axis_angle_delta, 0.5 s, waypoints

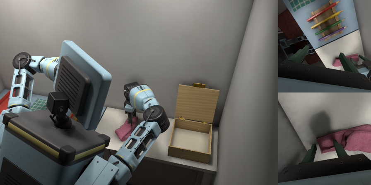R 572 -30 14, -4 -1 -100, -97 -23 4, 56. L 372 129 163, 0 0 -100, 93 -37 0, 100. Base. Camera -280 -633 1072, 64 42 -64, 54 -84 -1

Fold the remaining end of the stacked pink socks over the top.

right position: 0.0 0.0 -0.2; rotation: 0.10 -0.99 0.02 0.1; gripper: 3.0
left position: 0.1 0.0 0.1; rotation: 0.03 0.20 0.98 0.5
base: 0.0 0.1 0.0
